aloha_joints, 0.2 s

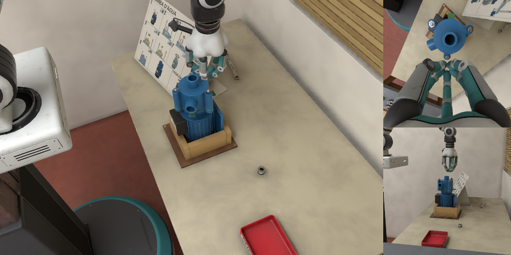R joints 1 23 110 4 49 12, 548 7 341, -4 6 -100, 96 -28 -5, 10, tips 0 -14 147, 12 -4 147, 8 11 147, -7 10 147, -12 -4 147. Torso joints 808. Base. Camera 305 -639 973, 17 60 -78, 93 -36 -8
[0.018, 0.409, 1.923, 0.076, 0.847, 0.217, 0.07, 0.000, -0.014, 0.147, 0.012, -0.004, 0.147, 0.008, 0.011, 0.147, -0.007, 0.010, 0.147, -0.012, -0.004, 0.147, 0.808, 0.000, 0.000, 0.000]

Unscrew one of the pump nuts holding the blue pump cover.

[0.024, 0.428, 1.927, 0.089, 0.823, 0.218, 0.06, 0.000, -0.013, 0.147, 0.012, -0.004, 0.147, 0.007, 0.011, 0.147, -0.007, 0.010, 0.147, -0.012, -0.004, 0.147, 0.808, 0.000, 0.000, 0.000]
